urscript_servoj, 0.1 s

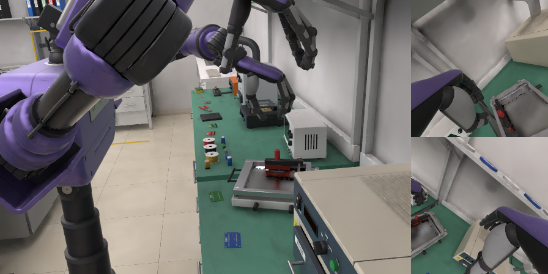R joints 131 40 -80 110 -87 99 -110, 630 -209 1394, 0 0 -100, 100 0 0, 168, tips 26 -19 216, 37 182 218, 7 183 219, -22 184 213, -49 181 180. L joints 110 50 -91 122 66 -71 62, 737 217 1129, 12 -2 -99, -96 25 -12, 45, tips 27 -49 216, 36 -118 219, 7 -122 219, -22 -124 213, -48 -127 191. Torso joints 435. Camera 441 -1163 1538, 2 94 -33, 100 -5 -7
servoj([2.2864, 0.7018, -1.4046, 1.9181, -1.5147, 1.7308, -1.9215]) # right
rq_move(0) # right
set_thumb([0.026, -0.019, 0.216]) # right
set_index([0.037, 0.182, 0.218]) # right
set_middle([0.007, 0.183, 0.219]) # right
set_ring([-0.022, 0.184, 0.213]) # right
set_little([-0.049, 0.181, 0.180]) # right
servoj([1.9218, 0.8741, -1.5953, 2.1228, 1.1556, -1.2426, 1.0895]) # left
rq_move(187) # left
set_thumb([0.027, -0.049, 0.216]) # left
set_index([0.036, -0.118, 0.219]) # left
set_middle([0.007, -0.122, 0.219]) # left
set_ring([-0.022, -0.124, 0.213]) # left
set_little([-0.048, -0.127, 0.191]) # left
set_torso([0.435])

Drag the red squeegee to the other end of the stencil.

servoj([1.8389, 0.8665, -1.6141, 2.1402, 1.0269, -1.1699, 1.1279]) # left
rq_move(171) # left
set_thumb([0.026, -0.041, 0.217]) # left
set_index([0.036, -0.123, 0.219]) # left
set_middle([0.007, -0.123, 0.220]) # left
set_little([-0.048, -0.128, 0.191]) # left
